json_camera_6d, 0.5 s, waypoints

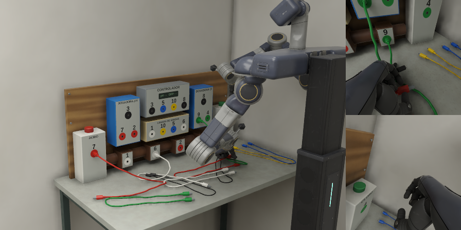R 324 -106 2143, 3 77 64, 69 -48 54, 13, tips 17 27 106, 17 67 107, 6 43 74, -10 40 66, -21 39 59. L 290 213 2085, 44 72 53, 58 22 -78, 9, tips 18 -30 107, 18 -64 107, 7 -43 73, -10 -41 64, -21 -39 58. Base. Camera 769, 1 -97 -26
{"right": {"position": [0.324, -0.106, 2.143], "rotation": [-0.723, -0.423, 0.545, 0.690, -0.481, 0.542], "gripper": 0.013, "thumb": [0.017, 0.027, 0.106], "index": [0.017, 0.067, 0.107], "middle": [0.006, 0.043, 0.074], "ring": [-0.010, 0.040, 0.066], "little": [-0.021, 0.039, 0.059]}, "left": {"position": [0.290, 0.213, 2.085], "rotation": [0.680, -0.657, 0.326, 0.585, 0.217, -0.782], "gripper": 0.009, "thumb": [0.018, -0.030, 0.107], "index": [0.018, -0.064, 0.107], "middle": [0.007, -0.043, 0.073], "ring": [-0.010, -0.041, 0.064], "little": [-0.021, -0.039, 0.058]}, "base": [0.000, 0.000, 0.000]}

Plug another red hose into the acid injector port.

{"right": {"position": [0.324, -0.106, 2.143], "rotation": [-0.723, -0.424, 0.545, 0.690, -0.481, 0.542], "gripper": 0.013, "thumb": [0.017, 0.027, 0.106], "index": [0.017, 0.067, 0.107], "middle": [0.006, 0.044, 0.075], "ring": [-0.010, 0.040, 0.066], "little": [-0.021, 0.039, 0.059]}, "left": {"position": [0.290, 0.213, 2.085], "rotation": [0.680, -0.657, 0.326, 0.585, 0.217, -0.782], "gripper": 0.010, "thumb": [0.017, -0.029, 0.106], "index": [0.017, -0.064, 0.107], "middle": [0.006, -0.044, 0.075], "ring": [-0.010, -0.040, 0.066], "little": [-0.021, -0.039, 0.059]}, "base": [0.000, 0.000, 0.000]}
